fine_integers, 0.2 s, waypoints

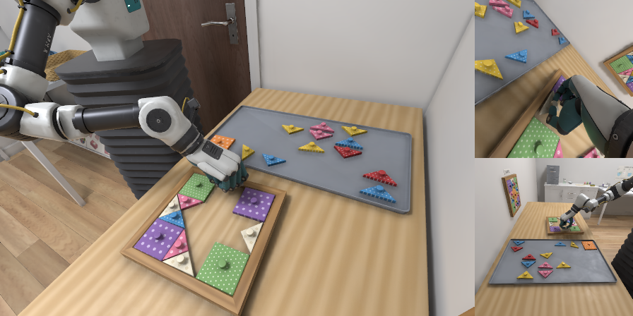R 393 -424 35, 0 0 -100, 99 -13 0, 3, tips 17 33 107, 18 58 108, 6 43 70, -10 41 62, -22 39 56. Base. Camera 509 -783 440, -17 74 -65, 98 13 -11
39350,-42351,3486,-23591,-20688,24,286,1727,3278,10659,1827,5813,10804,636,4314,6971,-1005,4115,6197,-2176,3940,5630,0,0,0

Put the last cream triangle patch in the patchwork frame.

39337,-42326,2808,-23866,-20395,29,93,1731,3327,10561,1819,5584,10701,627,4317,7011,-1012,4134,6192,-2138,3936,5670,1,2,-4
